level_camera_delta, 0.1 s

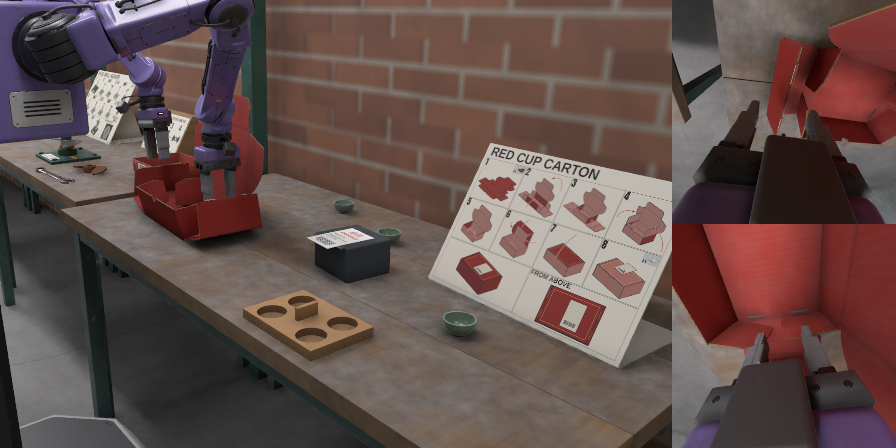R -268 417 1478, 1 100 0, 77 -1 64, 48. L -474 369 1728, 9 99 -11, 63 -14 -77, 68. Base. Camera 509, 1 31 95, 100 -2 0

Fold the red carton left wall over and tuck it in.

R502506500498500503501 L501501501500500500500 B500500500
